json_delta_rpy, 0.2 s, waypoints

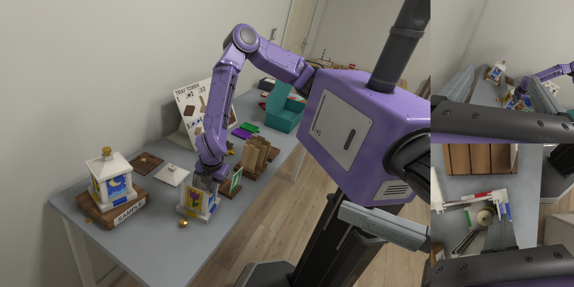R 419 -98 117, -15 -21 -97, -81 58 0, 3. L 424 392 477, 66 -74 -13, -66 -65 38, 94. Base. Camera 597 514 694, -22 -81 -53, -97 20 11

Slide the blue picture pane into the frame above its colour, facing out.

{"right": {"position": {"x": -0.1, "y": -0.3, "z": -2.3}, "rotation": {"roll": 0.1, "pitch": -0.1, "yaw": -0.1}, "grip": 0.00}, "left": {"position": {"x": 0.0, "y": -0.5, "z": 0.1}}, "base": {"forward": 0.3, "left": 0.0, "turn_left": 0.0}}
